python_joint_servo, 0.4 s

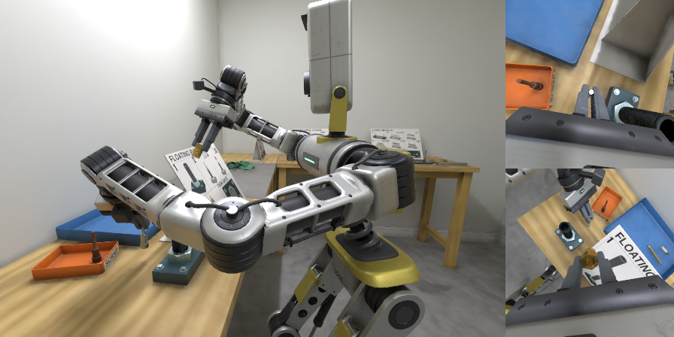R joints 115 33 -72 111 -84 94 -148, 406 -57 293, 45 21 -87, 72 -67 21, 28. L joints 78 18 -61 62 -83 87 -55, 553 27 107, -6 -57 -82, -99 11 0, 7. Torso joints 359. Base. Camera 343 614 364, -12 -97 -20, -99 12 0
right.servo_j([2.002, 0.573, -1.254, 1.941, -1.460, 1.647, -2.583])
right.gripper.move(0.028)
left.servo_j([1.366, 0.321, -1.058, 1.084, -1.454, 1.521, -0.967])
left.gripper.move(0.007)
torso.move(0.359)
base.move(0.000, 0.000, 0.000)

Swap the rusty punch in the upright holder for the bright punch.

right.servo_j([2.003, 0.572, -1.254, 1.941, -1.460, 1.647, -2.582])
right.gripper.move(0.018)
left.servo_j([1.511, 0.325, -1.018, 1.102, -1.406, 1.618, -0.823])
left.gripper.move(0.000)
